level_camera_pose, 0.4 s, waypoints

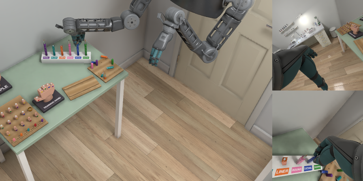R -266 1409 1566, -5 99 -9, 43 10 90, 5, tips 15 35 125, 24 54 125, 6 56 125, -10 43 56. L 190 1164 1233, 0 100 0, 52 0 85, 96, tips 15 12 123, 21 -106 124, 4 -106 125, -13 -107 122. Base. Camera 2301, 5 76 65, 100 -7 0
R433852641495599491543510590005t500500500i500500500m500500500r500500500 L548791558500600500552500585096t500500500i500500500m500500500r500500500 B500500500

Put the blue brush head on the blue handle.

R433852641497599490528511596009t500497500i500502500m500503500 B500501500
